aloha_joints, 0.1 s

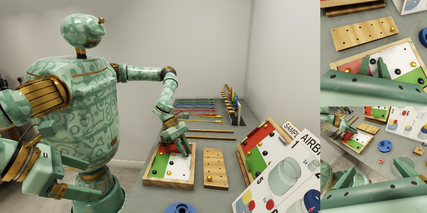R joints -64 49 79 137 135 -74 159, 292 -384 198, 53 52 -67, 70 -72 -1, 110. L joints 94 18 -112 109 -158 66 61, 489 -21 47, 50 -32 -81, -54 -84 0, 24. Torso joints 322. Base. Camera 542 -675 474, -21 92 -32, 98 20 -7
[1.641, 0.320, -1.952, 1.898, -2.750, 1.153, 1.063, 0.22, -1.116, 0.858, 1.372, 2.388, 2.363, -1.295, 2.769, 1.00, 0.322, 0.000, 0.000, 0.000]

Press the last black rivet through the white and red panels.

[1.642, 0.320, -1.952, 1.899, -2.750, 1.154, 1.064, 0.28, -1.116, 0.858, 1.370, 2.388, 2.362, -1.294, 2.768, 1.00, 0.322, 0.000, 0.000, 0.000]
